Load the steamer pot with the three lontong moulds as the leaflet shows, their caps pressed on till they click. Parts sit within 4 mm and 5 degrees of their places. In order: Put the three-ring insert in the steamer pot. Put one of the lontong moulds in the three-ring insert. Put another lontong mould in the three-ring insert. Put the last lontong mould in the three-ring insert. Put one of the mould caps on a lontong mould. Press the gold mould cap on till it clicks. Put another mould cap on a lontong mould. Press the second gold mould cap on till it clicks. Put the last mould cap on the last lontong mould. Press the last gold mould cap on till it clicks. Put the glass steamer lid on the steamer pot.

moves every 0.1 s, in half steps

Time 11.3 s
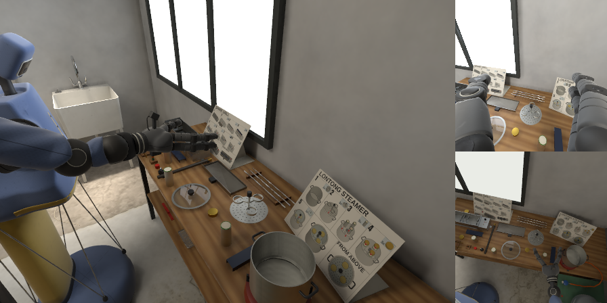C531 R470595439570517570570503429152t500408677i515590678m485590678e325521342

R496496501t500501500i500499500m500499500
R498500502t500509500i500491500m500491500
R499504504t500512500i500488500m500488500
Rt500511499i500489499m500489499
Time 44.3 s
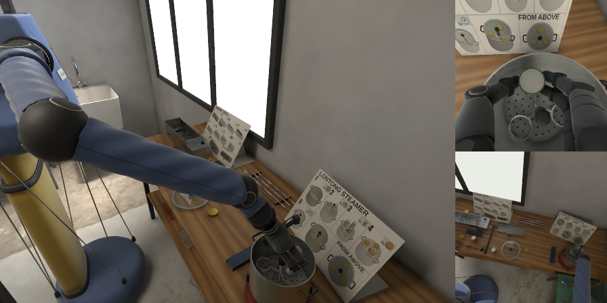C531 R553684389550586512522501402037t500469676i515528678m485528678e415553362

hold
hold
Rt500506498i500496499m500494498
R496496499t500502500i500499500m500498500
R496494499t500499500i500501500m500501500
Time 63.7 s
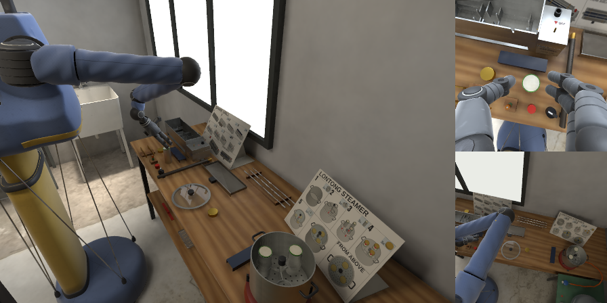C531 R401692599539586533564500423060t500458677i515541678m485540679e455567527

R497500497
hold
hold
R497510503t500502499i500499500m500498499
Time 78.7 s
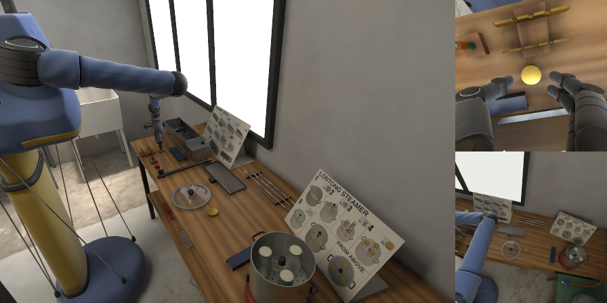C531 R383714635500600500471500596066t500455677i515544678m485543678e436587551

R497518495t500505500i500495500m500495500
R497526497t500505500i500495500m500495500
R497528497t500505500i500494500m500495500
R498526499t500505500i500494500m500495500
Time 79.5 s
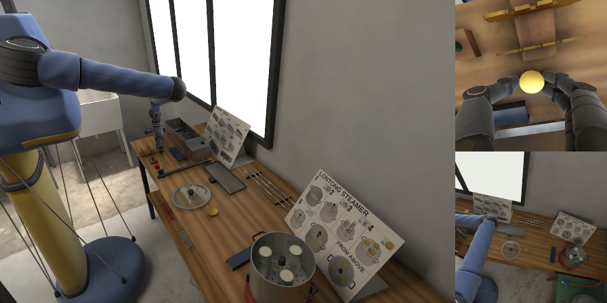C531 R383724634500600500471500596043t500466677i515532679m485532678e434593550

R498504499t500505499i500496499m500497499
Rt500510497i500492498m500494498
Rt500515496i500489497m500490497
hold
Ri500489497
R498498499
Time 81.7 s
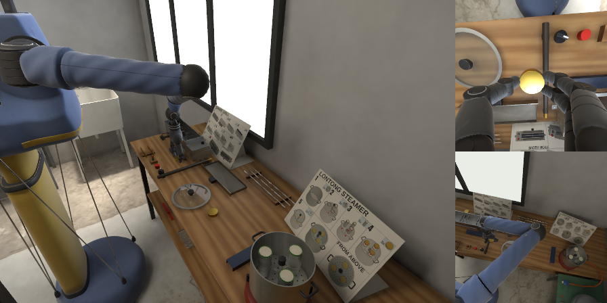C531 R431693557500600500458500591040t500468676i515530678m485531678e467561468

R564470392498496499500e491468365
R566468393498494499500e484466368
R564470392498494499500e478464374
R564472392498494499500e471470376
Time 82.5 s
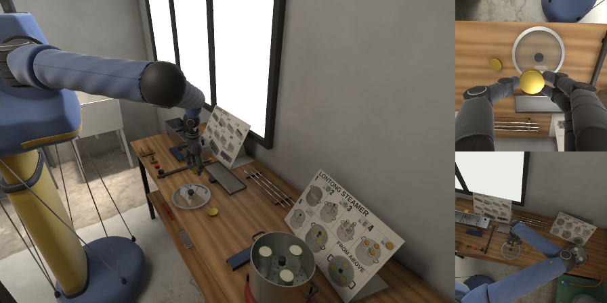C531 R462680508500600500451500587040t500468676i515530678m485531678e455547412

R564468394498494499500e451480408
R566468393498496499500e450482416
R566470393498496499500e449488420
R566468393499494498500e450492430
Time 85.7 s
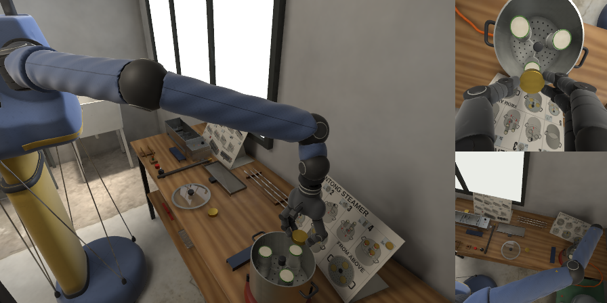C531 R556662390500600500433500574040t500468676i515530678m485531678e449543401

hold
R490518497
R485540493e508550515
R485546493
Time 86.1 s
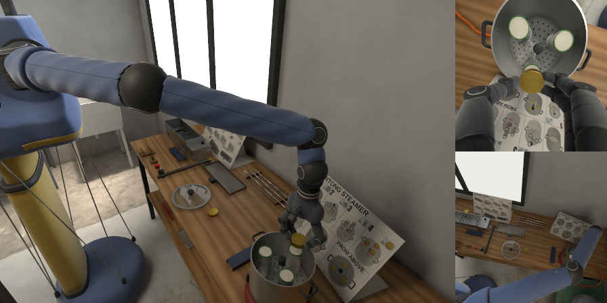C531 R555667389500600500433500574040t500468676i515530678m485531678e449546400

R490540497
R493526502
R493518504
R495512503
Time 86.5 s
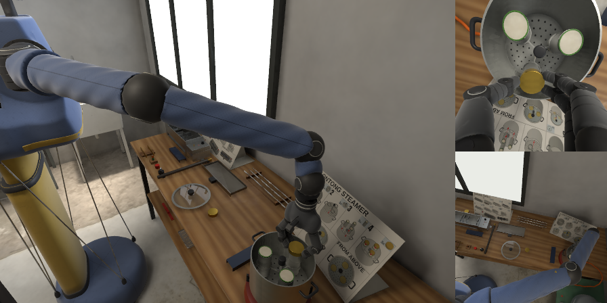C531 R554675389500600500433500574040t500468676i515530678m485531678e449551401

R496512501
R494508500
hold
hold
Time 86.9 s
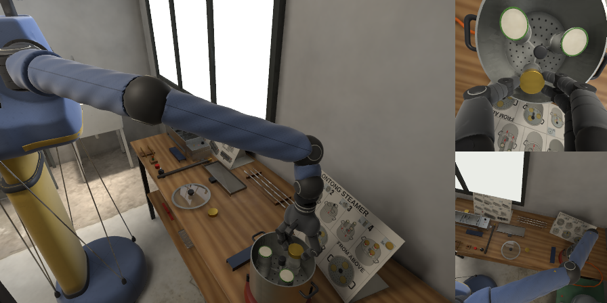C531 R554677388500600500433500574040t500468676i515530678m485531678e449553401

hold
R495494503t500510497i500492498m500493498
R495492503t500503499i500497499m500497499
Rt500499500i500501500m500501500
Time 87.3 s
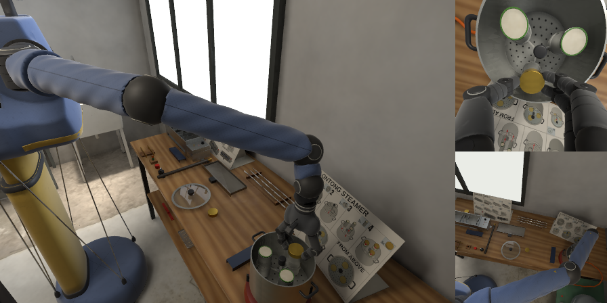C531 R554677389500600500433500574041t500467676i515531678m485531678e449552401

R496492501t500498500i500502500m500502500
R496482501t500498500i500503500m500503500
R493472502i500502500
R493468502
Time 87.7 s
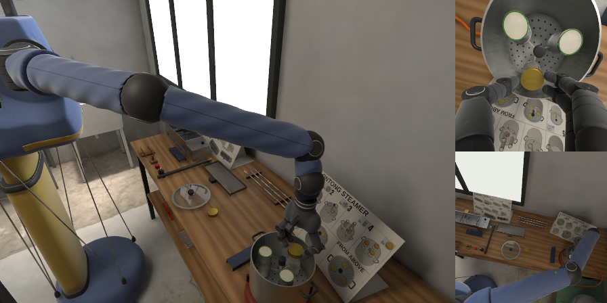C531 R554673389500600500433500574047t500465676i515534678m485534678e449551400

R494468500i500501500
R496478501t500499500
Ri500501500
hold
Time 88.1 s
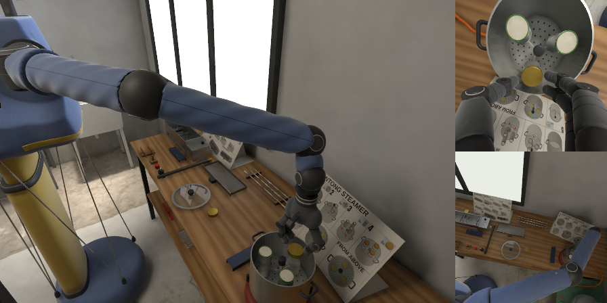C531 R554670389500600500433500574048t500464676i515535678m485534678e448549400

hold
R493496502t500504500i500496500m500497500
Rt500511500i500488500m500489500
R493498502t500511500i500488500
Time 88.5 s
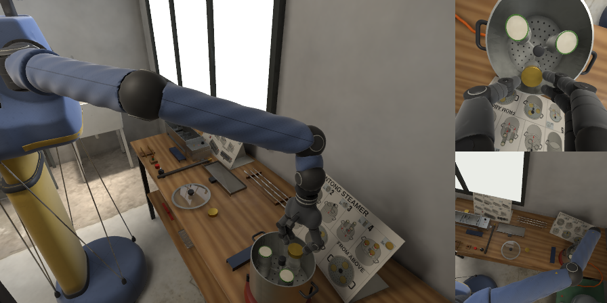C531 R554670389500600500433500574036t500470676i515528678m485529678e448549400

R493500504t500511500i500488500m500489500
Rt500502500i500498500m500499500
Rt500505499i500496499m500497499
R494498500t500500501i500499500m500500501
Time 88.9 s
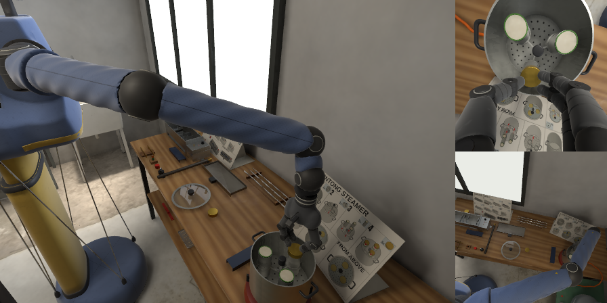C531 R554671389500600500433500574022t500477676i515521678m485523677e448549399

Rt500503500i500497500m500498500
R495498503
R495498503i500499500
R495500503t500505499i500497499m500496499
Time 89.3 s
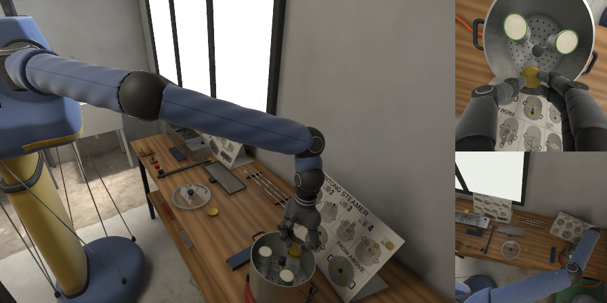C531 R554671389500600500433500574019t500479676i515519678m485522678e448549400

R496500501t500501500i500499500m500499500
R496504501t500503499i500497499m500498499
R493510502t500498501i500501501m500499501
R493514502
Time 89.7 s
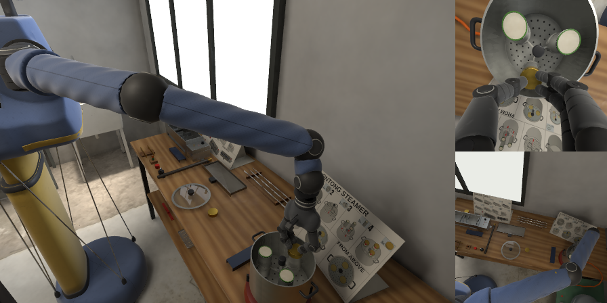C531 R554673389500600500433500574014t500481676i515517677m485519677e448550400

R495516503t500498501i500502501
R496522501t500498501
R496526501t500498501i500503501
Ri500504501
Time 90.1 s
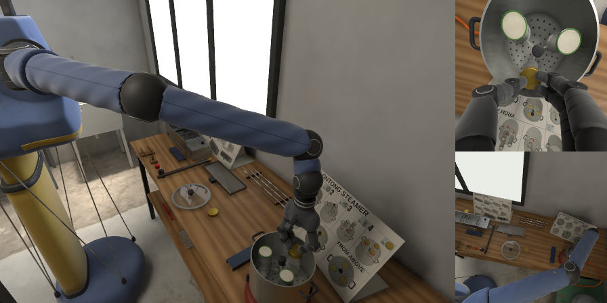C531 R554673389501600500433501574015t500480676i515517677m485518677e449551401

hold
Rt500498502i500505502
Rt500498501i500503501m500501501
R494520500t500499501i500502501m500500501
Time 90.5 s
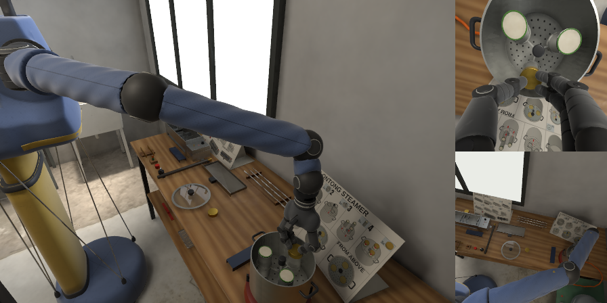C531 R554673389500600500433500574015t500481675i515517677m485519677e449552402

R494496500t500493501i500508501m500506501
R490468505t500482502i500518502m500517502
R467442527500494500500t500478501i500524501m500524501
R436430554500488500500t500480500i500520500m500520500e455464428
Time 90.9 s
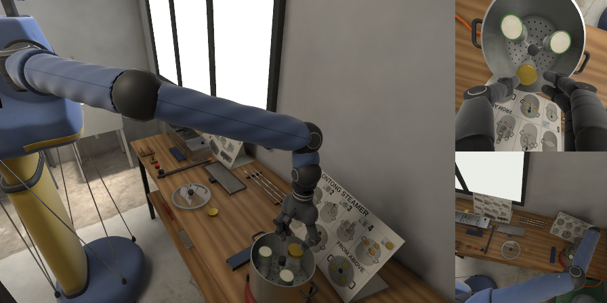C531 R552669391500600500432500573044t500466677i515532679m485533679e445547395

R411452571500484500500
R404484582502482501500
R409504587501482502500
R411512588501480502500
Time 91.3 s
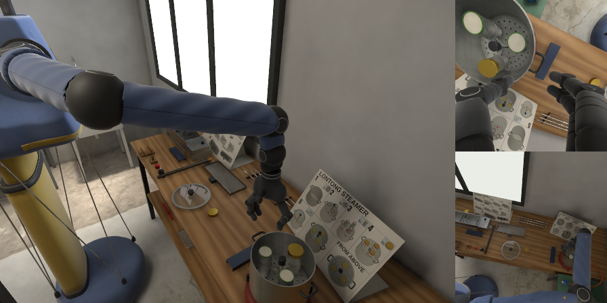C531 R530663410502600499421502562067t500454677i515544678m485544678e432544378

R414518591503480503500e481504482
R416524591503480503500
R421530593501480502500
R425538596501480502500
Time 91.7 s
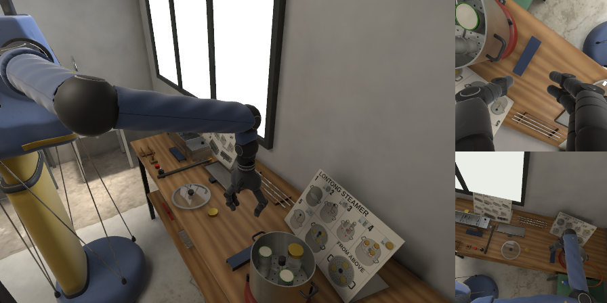C531 R513670430501600499413502549068t500454677i515544678m485544678e428545373

R431548596501480502500e521510521
R438556594501482502500
R442558595503482503500
R442558593504480501500
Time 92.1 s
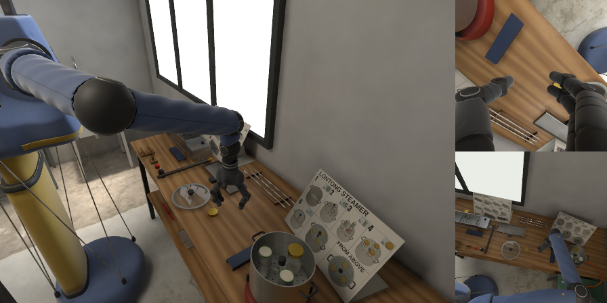C531 R501681449500600499407500538068t500454677i515544678m485544678e433548379

R441556593502480501500e535516542
R441556593502480501500
R442556593502482501500
R443558591502482501500
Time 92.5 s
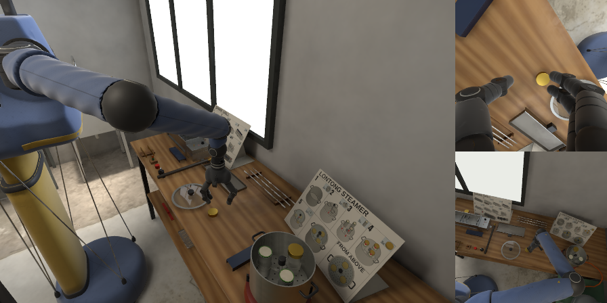C531 R487696472500600499402500522068t500454677i515544678m485544678e442552390

R454568576502484499500e537532557
R464576556501488498500e532538554
R478566531e519538535
R491548510502498501500e507528517
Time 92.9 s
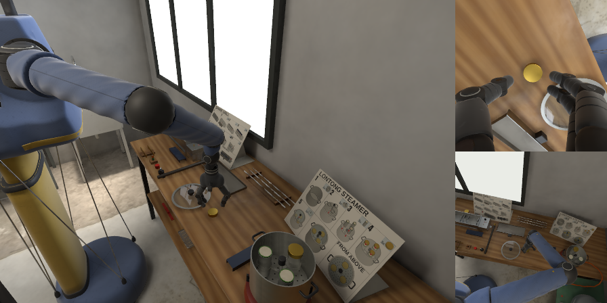C531 R481712482500600499401500514068t500454677i515544678m485544678e449560402

R498522499
R496504499
hold
hold
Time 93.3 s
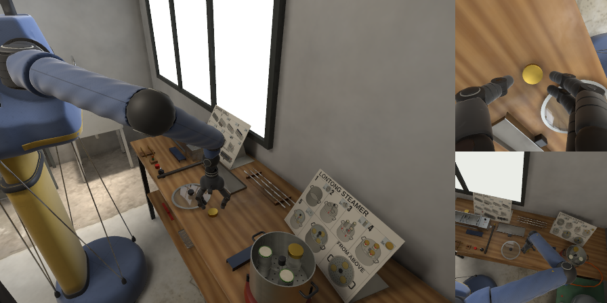C531 R481714482500600500401500514068t500454677i515544678m485544678e449561403

hold
hold
R501498498
hold
R498496499
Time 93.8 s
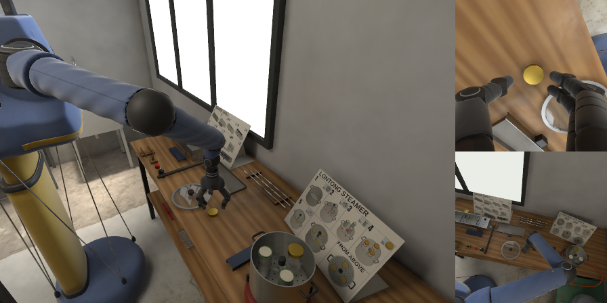C531 R481714482500600500401500514068t500454677i515544678m485544678e449561402

hold
hold
hold
R496506501t500505500i500495500m500495500
R494516500
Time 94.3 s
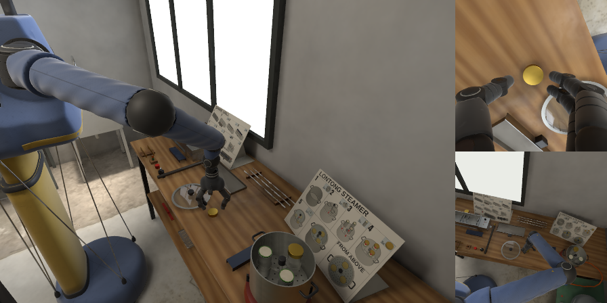C531 R481715482500600500401500514064t500456677i515543678m485542678e449562402

R494524500t500505500i500495500m500495500
R496528501t500505500i500495500m500495500
R496526499t500505500i500495500m500495500
R498520501t500505500i500495500m500495500
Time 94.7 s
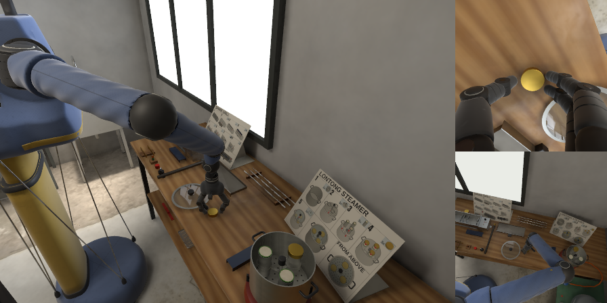C531 R481722481500600500401500514052t500462677i515537678m485537678e450565404

R498514501t500505500i500495500m500494500
R498508501t500505500i500495500m500494500
R498504501t500505500i500494500m500494500
R498502501t500501500i500494500m500494500
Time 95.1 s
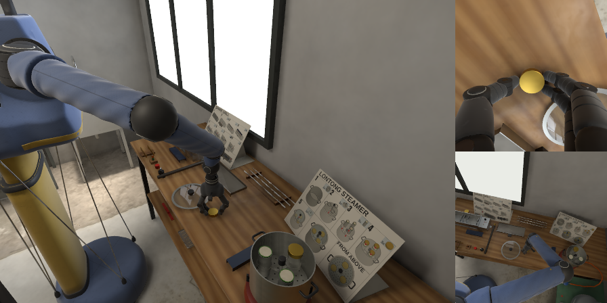C531 R481724482500600500401500514044t500466677i515532679m485532679e450567405

Rt500504499i500497499m500497499
Rt500510497i500494498m500494498
Rt500515496i500491497m500491497
Ri500490497m500490497
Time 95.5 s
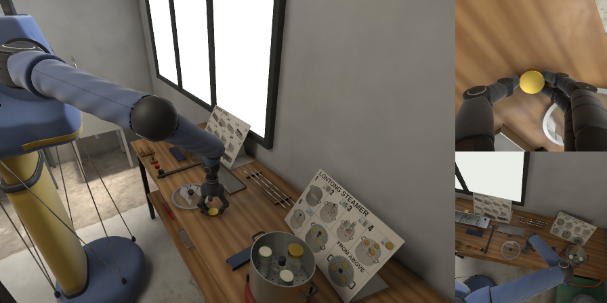C531 R481724482500600500401500514041t500467676i515531678m485531678e450567405

R496496499t500514496
R496472499
R502440494e493470481
R515418471e483456461
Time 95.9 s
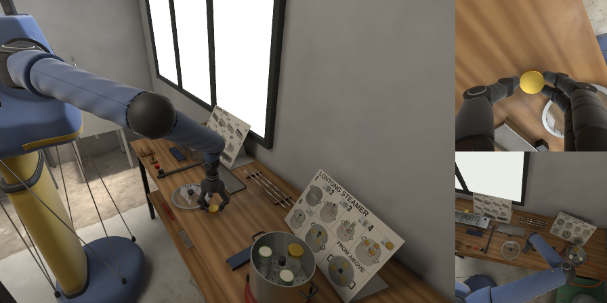C531 R481718481500600500401500514041t500468676i515531678m485531678e449563402

R529412446e472456448
R540414429e466460441
R545420420e463462443
R546426416e465470450
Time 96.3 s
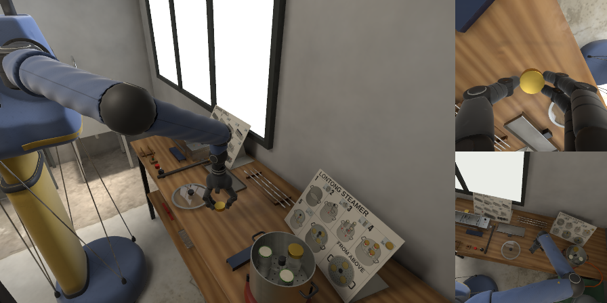C531 R491697464500600501401500514041t500468676i515531678m485531678e441554389

R550426417e465472456
R550424417e470476462
R548422416e471476466
R546426416498500499500e473478471
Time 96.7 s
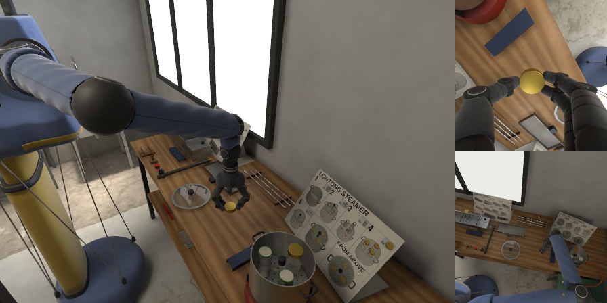C531 R501683447500600501401500514041t500468676i515531678m485531678e433547378

R548426416
R548424416
R548426416
R549432415
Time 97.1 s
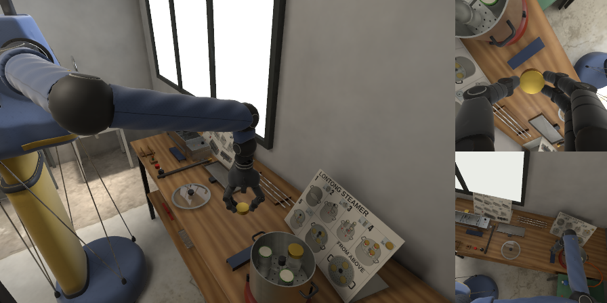C531 R514665426500600501401500514041t500468676i515531678m485531678e427544372

R551440409e497486497
R551454401e505486506
R550468396
R551482394
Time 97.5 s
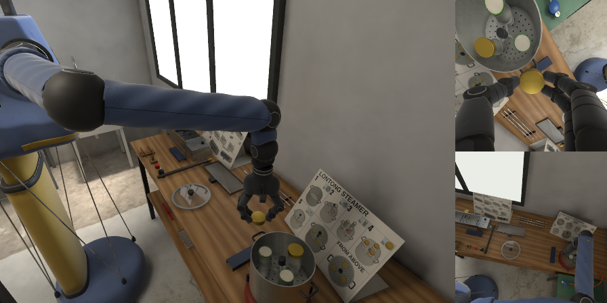C531 R526657403500600501401499514041t500468676i515531678m485531678e426541371

R550490392
R548496389
R548498391e538502539
R545498401e546504547
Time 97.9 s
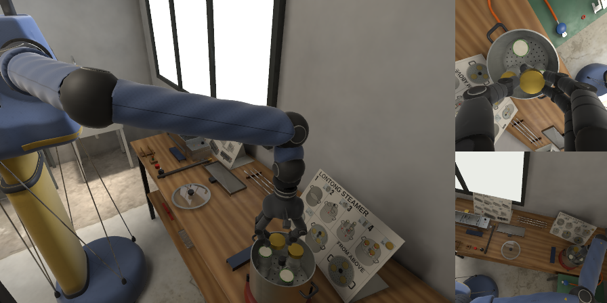C531 R538657379499600502401499514041t500468676i515531678m485531678e430541376

R539502414e552514556
R523518446
R509530478
R500522494
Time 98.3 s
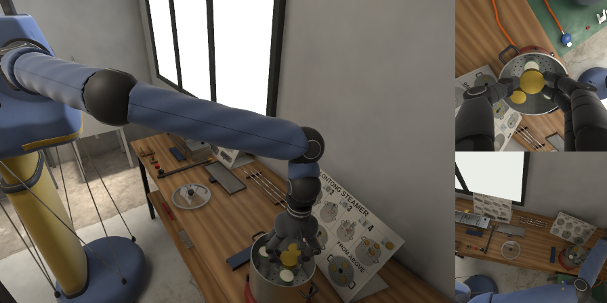C531 R543662368499600501401499514041t500468676i515531678m485531678e437544384

hold
hold
hold
R495518496
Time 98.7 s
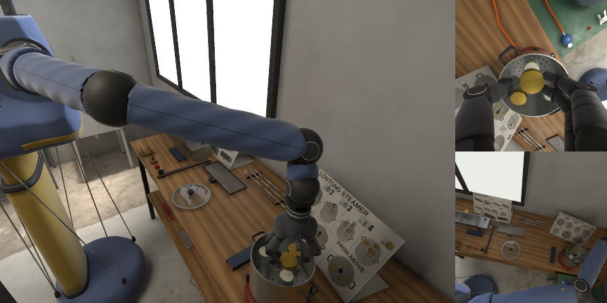C531 R543662368500600500401500514041t500468676i515531678m485531678e437544383

R495542490
R494548492
R495540496
R494528500
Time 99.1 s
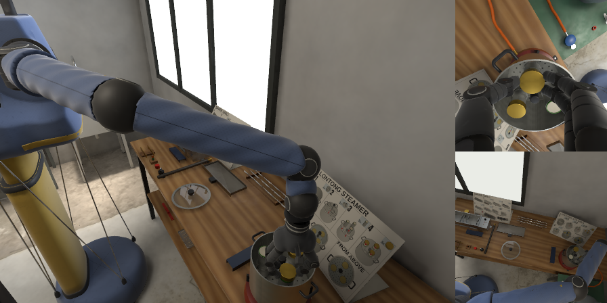C531 R543672367499600500401499514041t500468676i515531678m485531678e439550386

R493516502
R493512502
R494512500
R496508501
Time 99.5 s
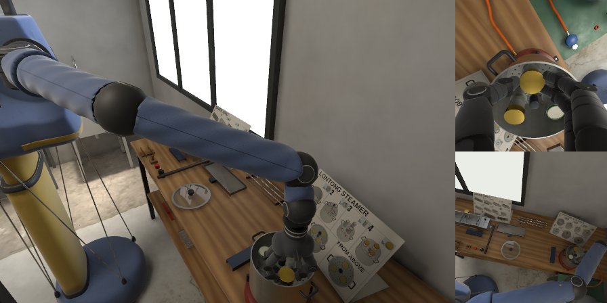C531 R542677366500600500401500514041t500468676i515531678m485531678e439552386

hold
hold
Rt500510497i500492498m500492498
R495494503t500503499i500497499m500497499
R495492503t500499500i500501500m500501500
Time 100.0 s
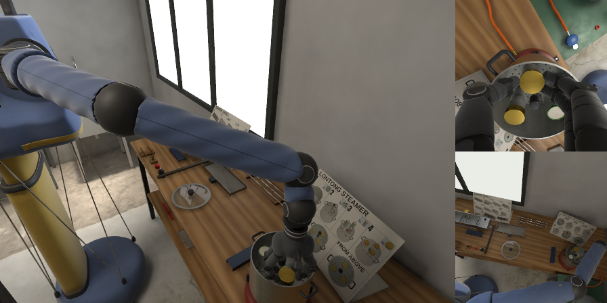C531 R542677367500600500401500514042t500467676i515532678m485531678e439552386

R496490501t500498500i500502500m500502500
R496482501i500502500m500502500
R495474503t500499500
R495468503i500501500m500501500
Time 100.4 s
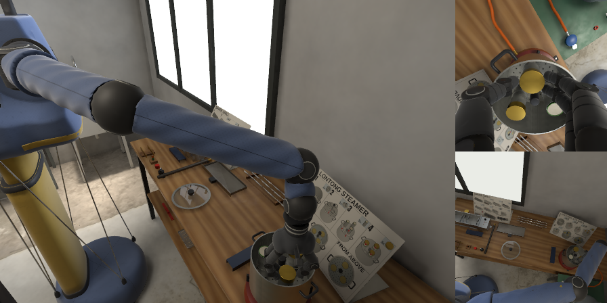C531 R543674367500600500401500514046t500465676i515534678m485533678e438551385

R493466502
R494476500m500501500
Rt500499500
Ri500501500m500501500
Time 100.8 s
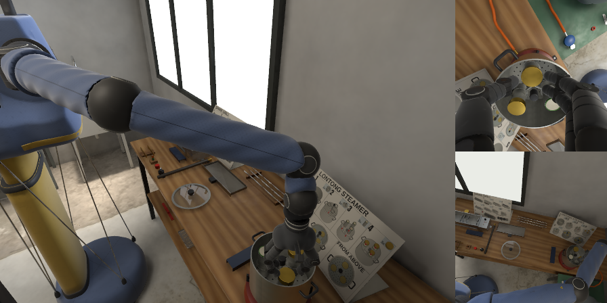C531 R542670367500600500401500514047t500464676i515534678m485534678e438549384

Rm500501500
hold
hold
R493494502
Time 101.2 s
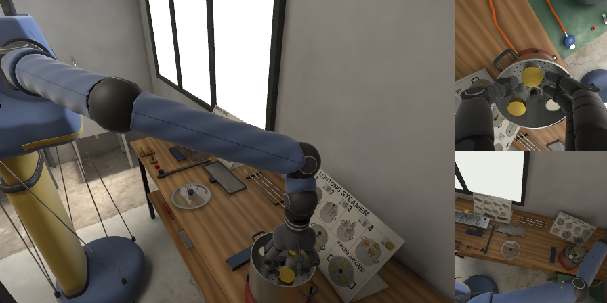C531 R542670366500600500401500514048t500464676i515535678m485535678e438549384

R491494503
hold
hold
hold
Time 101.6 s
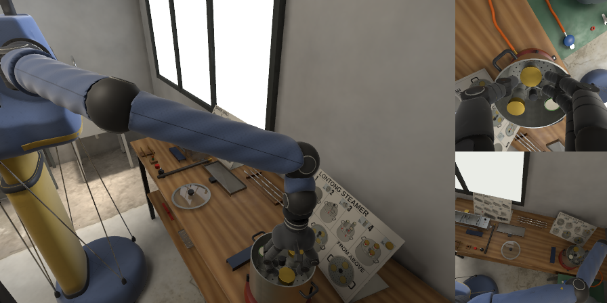C531 R542670367500600500401500514048t500464676i515535678m485535678e437548384

Rt500508500i500492500m500492500
R496498501t500511500i500489500m500488500
R496498501t500511500i500489500m500488500
R495498503m500494500
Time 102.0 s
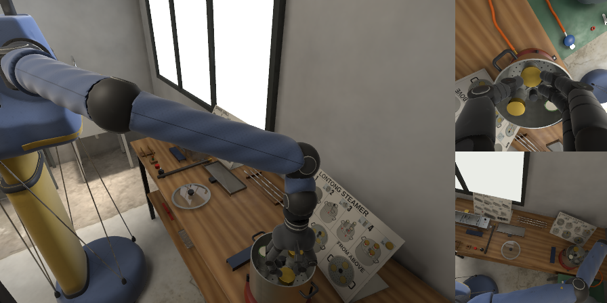C531 R542670367500600500401500514027t500475676i515525678m485524678e437549384

R495498503i500498500
R496498501t500502500i500498500m500497500
R496498501t500499500i500501500m500500501
R495498503t500503499i500498499m500498499
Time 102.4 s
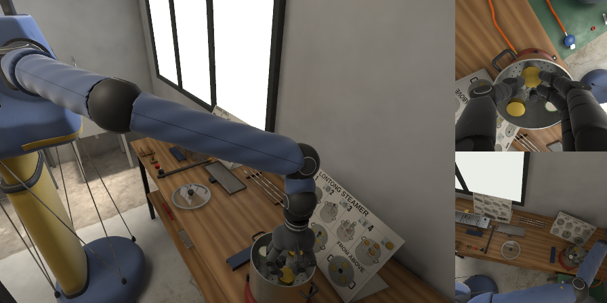C531 R542671367500600500401500514024t500476676i515523678m485522678e438549384

R495498503t500502500i500498500m500497500
R496498501t500501500i500499500m500498499
R496498501t500503499i500498500m500497499
R495500503t500501501i500498501m500499501
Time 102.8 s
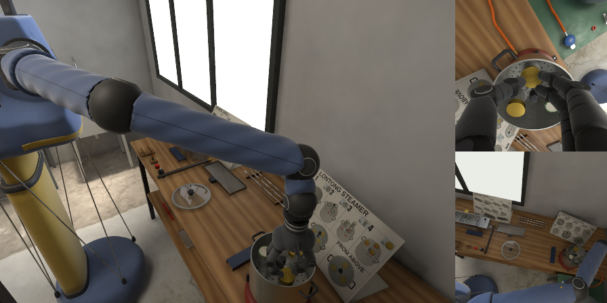C531 R542672367500600500401500514018t500479676i515521677m485519677e438549384

R495504503t500501500i500499500m500499500
R496510501t500503499i500498499m500497499
R496512501t500501500i500499500m500499500
R494516500t500503500i500497500m500497500
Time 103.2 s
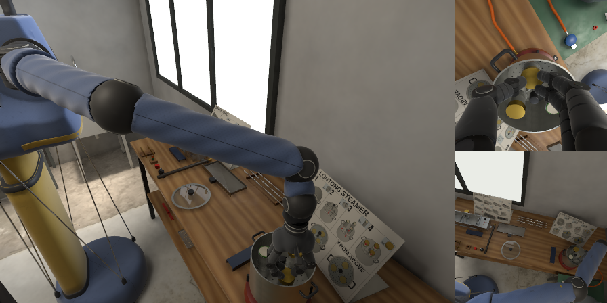C531 R542673367500600500401500514016t500480676i515520677m485517677e438550385

R494522500t500506498i500495499m500496499
R494526500t500507498i500495499m500496499
hold
R496524501
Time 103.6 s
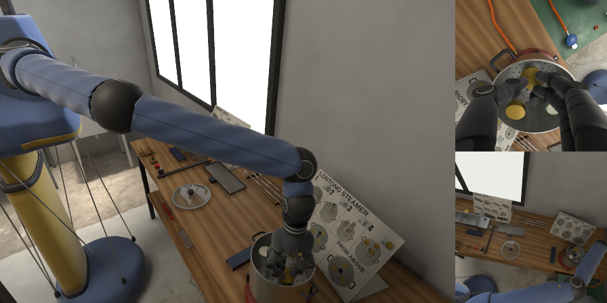C531 R542674367501600500401501514009t500483674i515516676m485514676e439551386

hold
hold
R494494500t500501501m500500501
R492464506t500494502i500506502m500507502
